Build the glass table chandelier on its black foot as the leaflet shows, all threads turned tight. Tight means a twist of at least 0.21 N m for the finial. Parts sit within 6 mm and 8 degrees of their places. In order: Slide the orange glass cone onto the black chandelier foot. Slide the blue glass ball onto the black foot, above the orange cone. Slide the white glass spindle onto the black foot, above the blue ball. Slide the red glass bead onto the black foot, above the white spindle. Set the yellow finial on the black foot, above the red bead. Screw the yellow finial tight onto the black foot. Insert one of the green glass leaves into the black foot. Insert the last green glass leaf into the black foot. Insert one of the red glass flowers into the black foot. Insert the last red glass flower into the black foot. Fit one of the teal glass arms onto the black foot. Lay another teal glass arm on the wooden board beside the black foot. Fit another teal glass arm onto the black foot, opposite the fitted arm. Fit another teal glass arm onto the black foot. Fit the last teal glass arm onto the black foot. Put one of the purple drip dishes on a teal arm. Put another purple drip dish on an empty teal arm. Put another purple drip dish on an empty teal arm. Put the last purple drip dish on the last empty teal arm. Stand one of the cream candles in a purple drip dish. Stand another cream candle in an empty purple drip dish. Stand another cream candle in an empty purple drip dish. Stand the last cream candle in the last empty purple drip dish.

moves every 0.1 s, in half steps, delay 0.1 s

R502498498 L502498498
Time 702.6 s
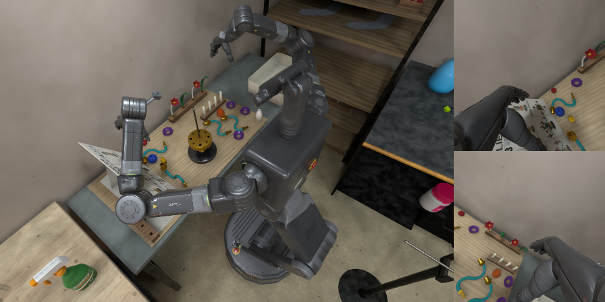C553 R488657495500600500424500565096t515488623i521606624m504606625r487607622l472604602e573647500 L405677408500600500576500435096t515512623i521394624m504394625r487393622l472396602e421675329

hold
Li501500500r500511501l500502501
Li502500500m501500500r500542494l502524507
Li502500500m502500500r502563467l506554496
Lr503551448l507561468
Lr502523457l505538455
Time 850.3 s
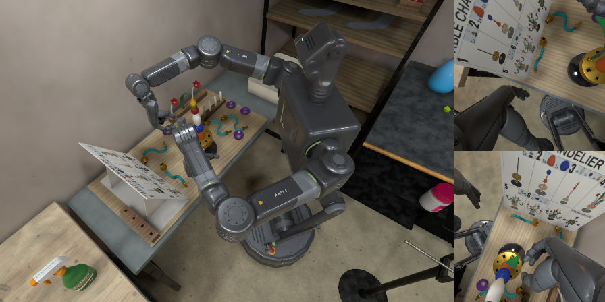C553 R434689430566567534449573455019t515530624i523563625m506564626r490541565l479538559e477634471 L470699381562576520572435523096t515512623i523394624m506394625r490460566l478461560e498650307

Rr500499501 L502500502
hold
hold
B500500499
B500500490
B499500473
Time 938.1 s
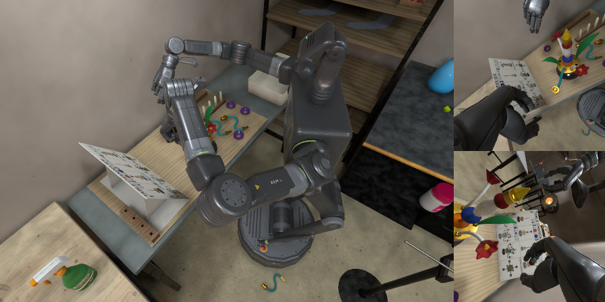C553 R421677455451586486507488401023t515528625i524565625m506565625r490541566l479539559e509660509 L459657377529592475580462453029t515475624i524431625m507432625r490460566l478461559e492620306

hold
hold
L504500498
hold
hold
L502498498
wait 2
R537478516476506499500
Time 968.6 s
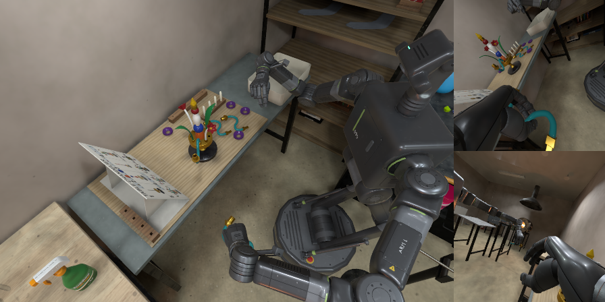C553 R531681453503573432462438432023t515528625i524565625m506565625r490541566l479539559e593709494 L501714309500600500516500401007t516467624i522446626m505445623r490457556l478458551e576661264

R477410549503512514500 L523418435485494487500e510462491
R488442531 L516446459490494492500e506472494
Le500490500
R502498500 Lt501474490
L500498502
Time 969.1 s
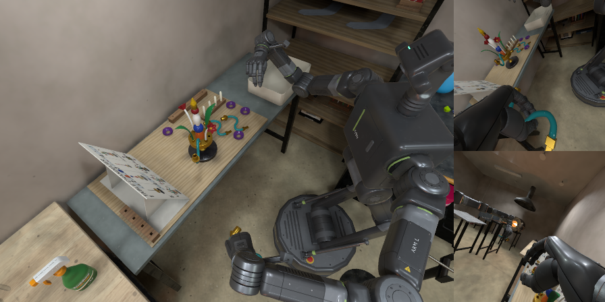C553 R526667461494574433462436433023t515528625i524565625m506565625r490541566l479539559e589701498 L505701298507599491519490402007t516467624i523446626m507445623r490457556l478458551e578655262

L502498500
hold
hold
R506498500 L506496500
R506498500
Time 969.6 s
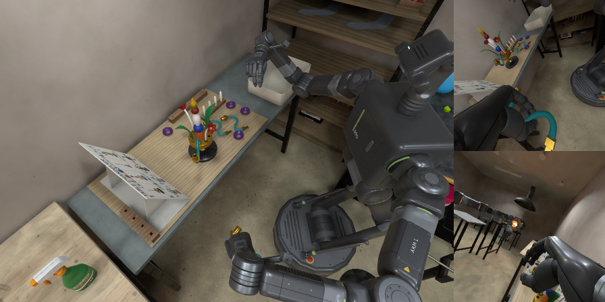C553 R527667461494574433462436433023t515528625i524565625m506565625r490541566l479539559e589701498 L505701298507599491519489402007t516467624i523447626m507445623r490457556l478458551e578655262

hold
hold
hold
Re513490515
Re534474538
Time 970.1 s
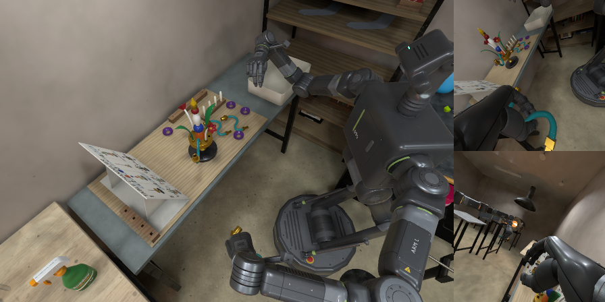C553 R527667461494574433462436433023t515528625i524565625m506565625r490541566l479539559e590701499 L506701298507599491519489402007t516467624i523447626m507445623r490457556l478458551e578655262

Re547460552
Re547454552
Re544448548
Re542446542 Lt501473489i498514493
Re538442538
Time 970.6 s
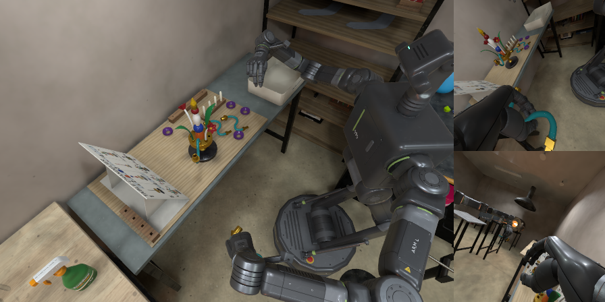C553 R527667461494574433462436433023t515528625i524565625m506565625r490541566l479539559e601688512 L506701298507599491519489402006t515467624i525447625m507445624r490457556l478458551e578655262

Re534440534 Li497513494
Li496510496m498512493
Re512482509
hold
Li497513494
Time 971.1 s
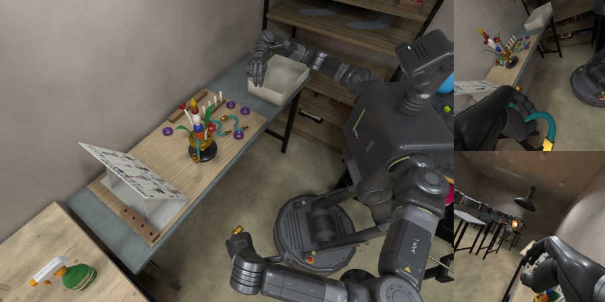C553 R527667461494574433462436433023t515528625i524565625m506565625r490541566l479539559e606679516 L506701298507599491519489402007t514467624i524447625m505444624r490457556l478458551e578655262

hold
hold
Li496511495 B502499498
B510496490
B521490478
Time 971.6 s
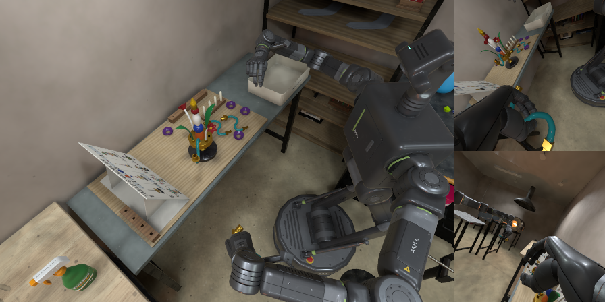C553 R527666463493574433462436433023t515528625i524565625m506565625r490541566l479539559e606680517 L504701300507599491518490402006t514467624i526448625m505444624r490457556l478458551e575655263

B533484466
B543479457
B550475450
B554472445
B555471443
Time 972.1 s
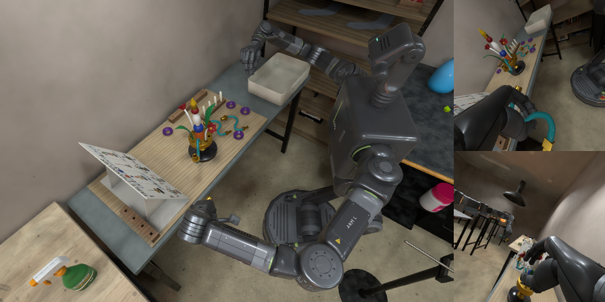C553 R517667491482574435451436441023t515528625i524565625m506565625r490541566l479539559e605680532 L468701335506599490502490401006t514467624i525447625m505444624r490457556l478458551e533655286

B554471443
B550473447
B545477453
B537482462
Lt504474490i495512495 B527487472
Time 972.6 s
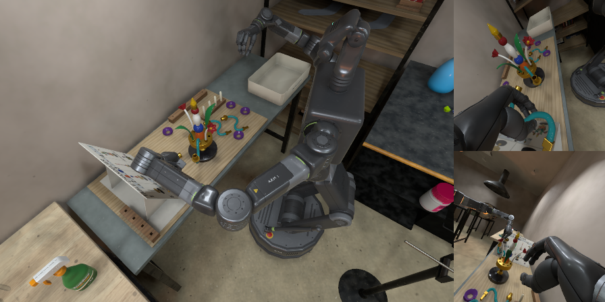C553 R514667528470574440440436452023t515528625i524565625m506565625r490541566l479539559e608679548 L435701384504599488482489402006t514467624i525447625m505444624r490457556l478458551e492655320

B516492484
hold
Li496515493
hold
hold
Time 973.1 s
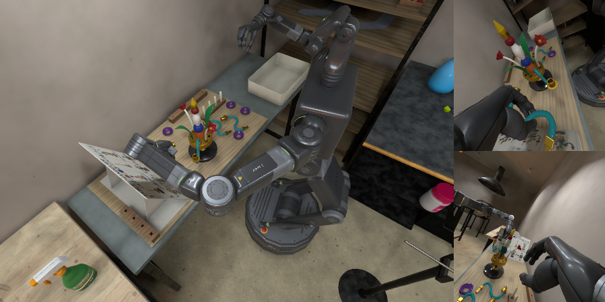C553 R516666529469574441440436452023t515528625i524565625m506565625r490541566l479539559e609679551 L434701386503599489481490402006t515466624i521446626m505445623r490457556l478458551e487655325

hold
Lt502475490i499517493
hold
hold
Li496513493m500511494
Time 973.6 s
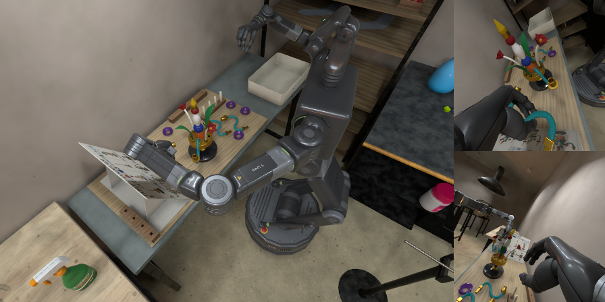C553 R515667530469574440439436453023t515528625i524565625m506565625r490541566l479539559e608680551 L433701387503599489480489403006t514467624i525448625m505444623r490457556l478458551e486655326

hold
L500500500
L491526520498500498500
L482558545496502494500
L477580561494504492500
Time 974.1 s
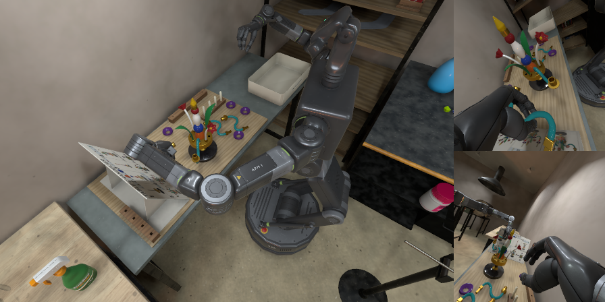C553 R515667530469574441439436452023t515528625i524565625m506565625r490541566l479539559e608680551 L431707391505599487480489403006t514467624i524447625m505444623r490457556l478458551e483657331

L475584563494502492500
L477584561494502492500
L481584559494502492500
L485586557494502494500e481538601
L485588551494502494500e488540616
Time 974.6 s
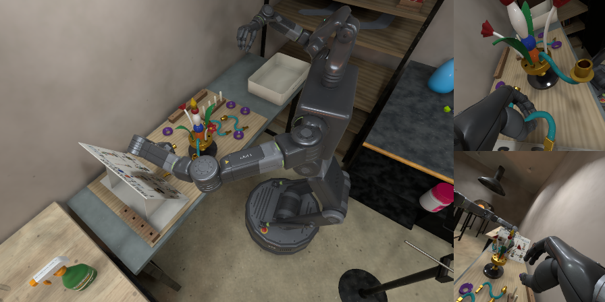C553 R515667530469574441439436452023t515528625i524565625m506565625r490541566l479539559e609680551 L426730407513597482477485404006t514467624i524447625m505444623r490457556l478458551e476668356

L490586538e497544602
L495582522e506546584
L498562506e507534558
L502538498e506522538
L502516496e501510518
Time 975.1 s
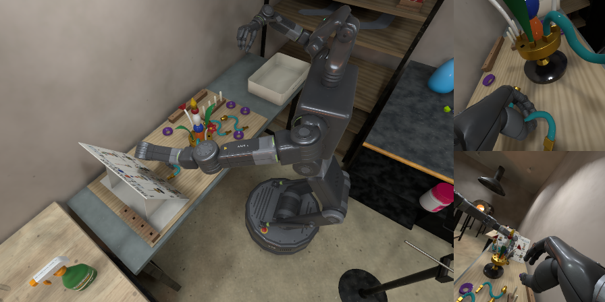C553 R515667530469574440439436453023t515528625i524565625m506565625r490541566l479539559e609679551 L424749413515597480476484404006t514467624i524447625m505444623r490457556l478458551e476677375

Le500504508
hold
hold
hold
hold
hold
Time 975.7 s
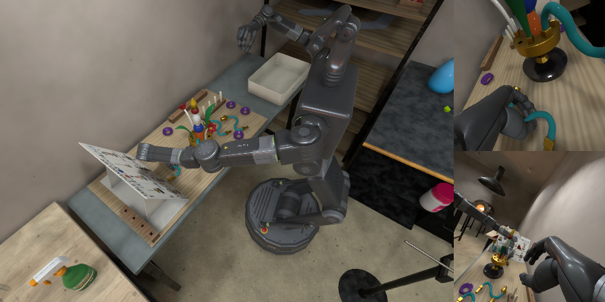C553 R515667530469574440439436453023t515528625i524565625m506565625r490541566l479539559e609679551 L424749413515597480476484404006t514467624i524447625m505444623r490457556l478458551e477678376

L498496496e497500510
Le497500512
hold
hold
Lt501484495i498508497m500507497
Lt500497499i500501499m500501499
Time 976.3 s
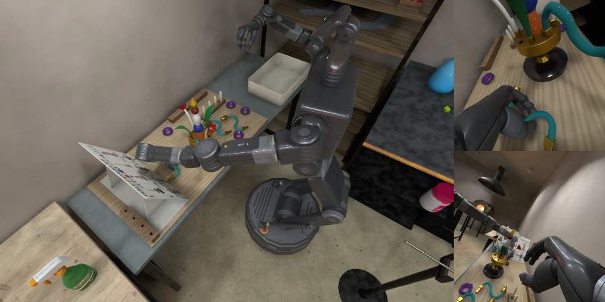C553 R515667530469574440439436453023t515528625i524565625m506565625r490541566l479539559e609679551 L423749413515597480476484404007t514467624i524447625m505444623r490457556l478458551e477677377

Lt500501500i500499500m500499500
Lt500501500i500499500m500499500
Lt500502500i500498500m500499500
Lt500502500i500498500m500498500
Lt500507500i500489500m500492500r500502502l500501502
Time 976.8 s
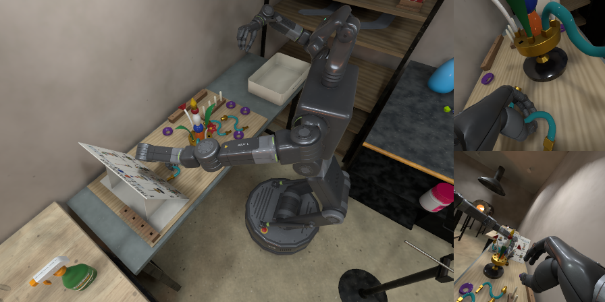C553 R515667530469574440439436453023t515528625i524565625m506565625r490541566l479539559e609679551 L424749413515597480476484404013t514470624i524443625m505442624r490457556l478458551e477677377

Lt501508500i500487500m500488501r500503504l500501503
Lt501505500m501491501r500502506l501502506
Li499494500m501495501l501501503
Lr500500503
Lm501497501r500500502l500500502
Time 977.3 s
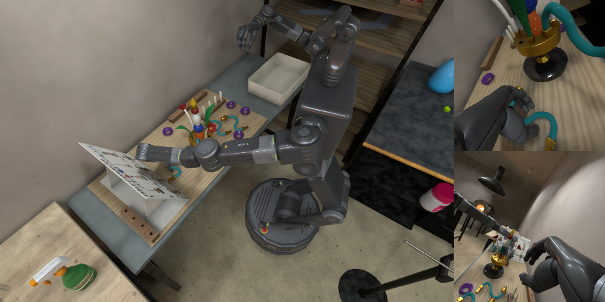C553 R515667530469574440439436453023t515528625i524565625m506565625r490541566l479539559e609679551 L423749413515597480476484404032t515477624i523430625m506431625r490460563l478460557e477677377

Lr500500502
Lr500500502
Lm500497501r500500502l500500502
Lr500500502
Lm500497501
Ll501501501
L502496498m500496501
L502492498
L502486498m500497501
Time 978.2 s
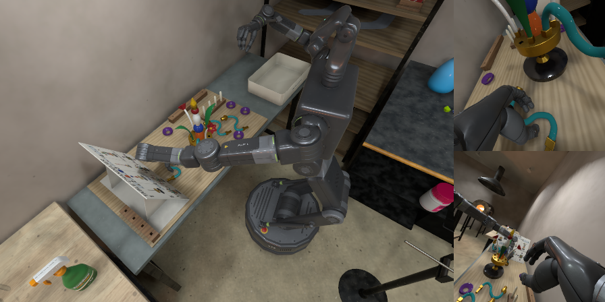C553 R515667530469574440439436453023t515528625i524565625m506565625r490541566l479539559e609679551 L424748413515597480476484404033t515477624i523430625m506429625r490460566l479461560e476677376

L502480496m500501500
L502474498
L500468496m500502499
L500462498
L502460498m500501500
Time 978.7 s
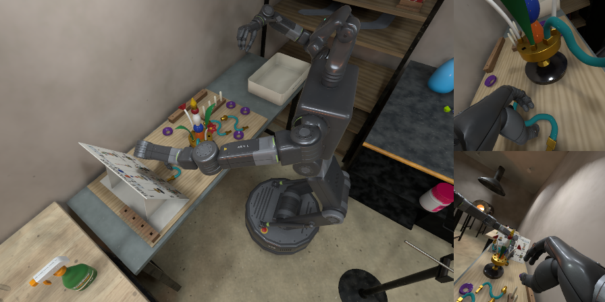C553 R515667530469574440439436453023t515528625i524565625m506565625r490541566l479539559e609679551 L423742413515597480476484404033t515477624i523430625m506429625r490460566l479461560e475674371

L502466498
L502474496
L502486496
L502492498
hold
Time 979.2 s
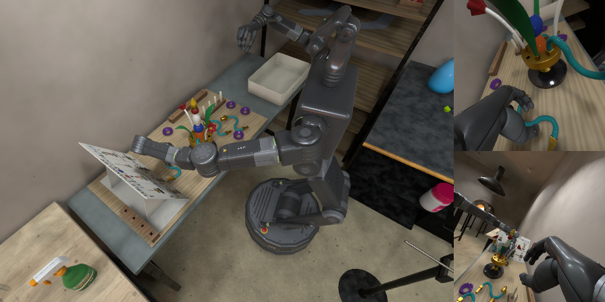C553 R515667530469574440439436453023t515528625i524565625m506565625r490541566l479539559e609679551 L424736413515597480476484404032t515477624i523430625m506429625r490460566l479461560e475671368

hold
hold
R491532472510472497500t500497500i500503500m500503500 L495460510500482494500
R483566447520444493500 L489422519501464490500
R473584433526432493500t500498500 L483402527501456490500
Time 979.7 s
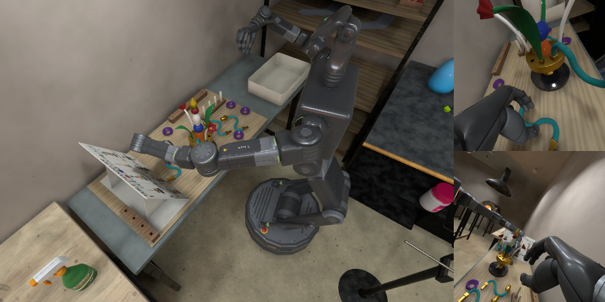C553 R514674525482578441448441438027t515526625i524567625m506568625r490541566l479539559e598683550 L423728415520596483487485402032t515477624i523430625m506429625r490460566l479461560e474668367

R474584431526430495500 L485404525501456490500e495452486
R478582429528430499500 L487402523503456490500e495450488
R483580431528432503500e401506473 L489404521503456490500
R483582431528432507500e415488478 L491410522503460490500
R483582431526432509500e419478478 L493426518502466492500
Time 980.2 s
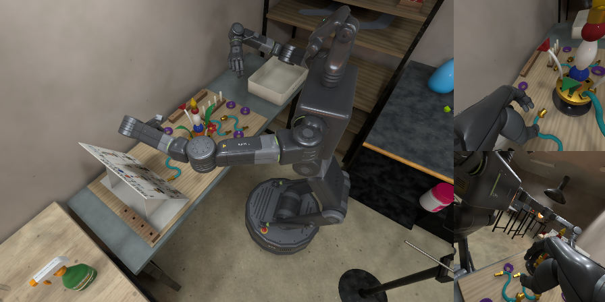C553 R509697509513591461498461408028t515525625i524568625m506568626r490541566l479539559e571687544 L419704422533594494524486404032t515477624i523430625m506429625r490460566l479461560e474656364

R483584431523430511500e421474474 L497456510502480496500
R483584433521432515500e427474472 L500484502
R485584433519432519500e430476468
R487584433517432521500e430476464 L502498500500500500500
R489584433515432523500e432474460
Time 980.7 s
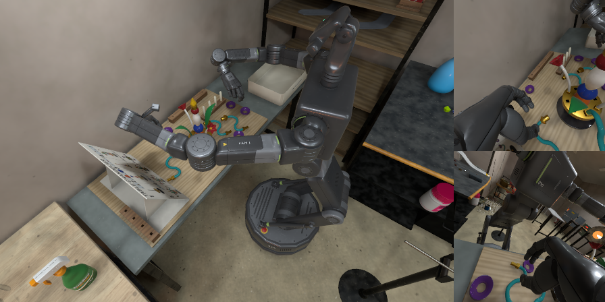C553 R504722491514599491563484424028t515525625i524568625m506568626r490541566l479539559e552680536 L418699424536593498532486406032t515477624i523430625m506429625r490460566l479461560e474654363

R489584435513432525500e438484455 L504498498
R491576441509438522500e448502451
R493564450505448520500e460514456
R497538472501470512500
R503512490500488506500
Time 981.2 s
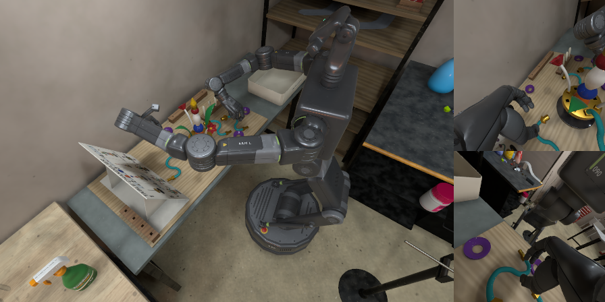C553 R501738479500600500590500457028t515525625i524568625m506568626r490541566l479539559e541680526 L418699423536593498532486406032t515477624i523430625m506429625r490460566l479461560e474654363

hold
R502498502
R502498502
hold
L504498500
hold
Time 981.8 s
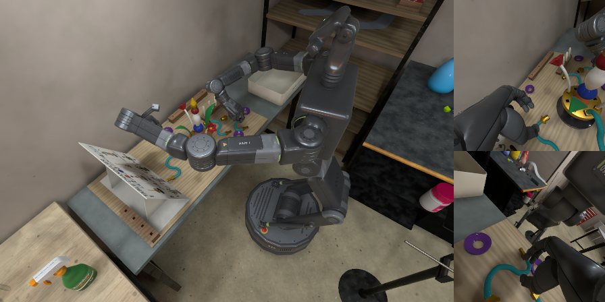C553 R501737479500600500591500458028t515525625i524568625m506568626r490541566l479539559e541680526 L419699424536593498532486406032t515477624i523430625m506429625r490460566l479461560e474654363

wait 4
R502500502 L504498502
L506498504
hold
R502498502 L504496500
hold
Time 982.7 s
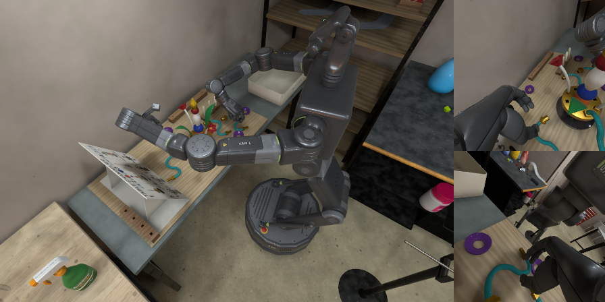C553 R501738480500600500590500457028t515525625i524568625m506568626r490541566l479539559e541680526 L419699424536593498532486406032t515477624i523430625m506429625r490460566l479461560e474654363

hold
R504528502
R506556504500502498500
R506558502
R502536502
R502516500500500502500
